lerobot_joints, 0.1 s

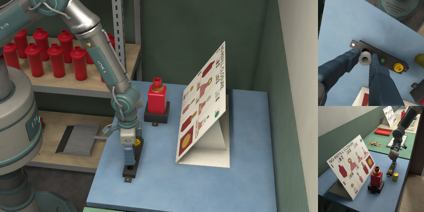R joints 18 46 108 1 25 -21, 528 -158 866, 1 0 -100, -4 100 0, 27. Torso joints 262. Base. Camera 634 -1204 1955, -1 77 -64, 100 1 0
{"j1.pos": 17.7, "j2.pos": 46.5, "j3.pos": 108.3, "j4.pos": 0.6, "j5.pos": 24.6, "j6.pos": -20.6, "grip.pos": 30, "t1.pos": 261.5, "forward.pos": 0.0, "left.pos": 0.0, "turn_left.pos": 0.0}

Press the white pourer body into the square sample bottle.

{"j1.pos": 14.6, "j2.pos": 42.2, "j3.pos": 109.0, "j4.pos": 0.3, "j5.pos": 28.3, "j6.pos": -17.2, "grip.pos": 21, "t1.pos": 261.6, "forward.pos": -0.2, "left.pos": 0.0, "turn_left.pos": 0.0}
